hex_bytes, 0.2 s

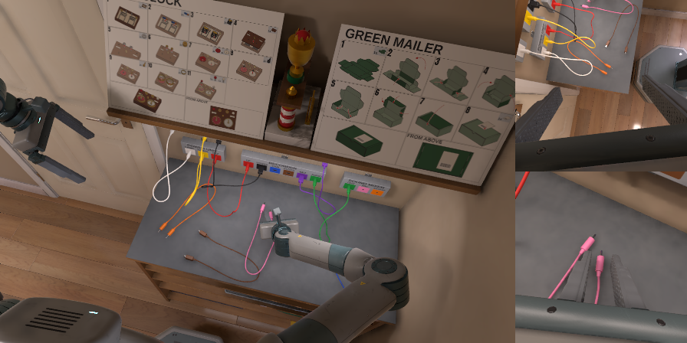R 108 1245 575, -10 71 70, 99 0 14, 31. L -419 796 525, 43 90 3, 8 0 -100, 128. Base. Camera 1285, 4 85 52, 100 -4 0

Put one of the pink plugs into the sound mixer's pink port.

7A5806874800800800C24800800800800800800000800800800
